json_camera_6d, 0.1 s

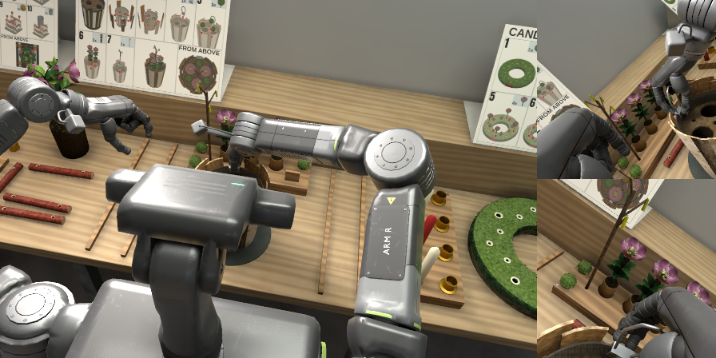R -82 -33 1073, -21 67 71, 7 -72 69, 12, tips 15 33 124, 24 60 125, 6 60 125, -10 43 56, -22 42 51. L -283 -83 958, 26 61 75, -70 65 -30, 27, tips 15 -18 124, 15 -76 125, 7 -44 74, -10 -40 66, -22 -39 59. Base. Camera 1796, 6 -68 -73
{"right": {"position": [-0.082, -0.033, 1.073], "rotation": [-0.976, -0.195, -0.098, 0.074, -0.715, 0.695], "gripper": 0.012, "thumb": [0.015, 0.033, 0.124], "index": [0.024, 0.060, 0.125], "middle": [0.006, 0.060, 0.125], "ring": [-0.010, 0.043, 0.056], "little": [-0.022, 0.042, 0.051]}, "left": {"position": [-0.283, -0.083, 0.958], "rotation": [0.670, 0.443, -0.595, -0.696, 0.654, -0.297], "gripper": 0.027, "thumb": [0.015, -0.018, 0.124], "index": [0.015, -0.076, 0.125], "middle": [0.007, -0.044, 0.074], "ring": [-0.010, -0.040, 0.066], "little": [-0.022, -0.039, 0.059]}, "base": [0.000, 0.000, 0.000]}

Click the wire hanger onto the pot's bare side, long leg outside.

{"right": {"position": [-0.082, -0.036, 1.070], "rotation": [-0.976, -0.195, -0.098, 0.074, -0.715, 0.696], "gripper": 0.026, "thumb": [0.015, 0.025, 0.124], "index": [0.024, 0.067, 0.125], "middle": [0.006, 0.068, 0.125], "ring": [-0.010, 0.042, 0.060], "little": [-0.022, 0.041, 0.054]}, "left": {"position": [-0.271, -0.087, 1.004], "rotation": [0.497, 0.653, -0.572, -0.839, 0.530, -0.123], "gripper": 0.026, "thumb": [0.015, -0.018, 0.124], "index": [0.015, -0.075, 0.125], "middle": [0.007, -0.044, 0.073], "ring": [-0.010, -0.040, 0.066], "little": [-0.022, -0.039, 0.060]}, "base": [0.000, 0.000, 0.000]}
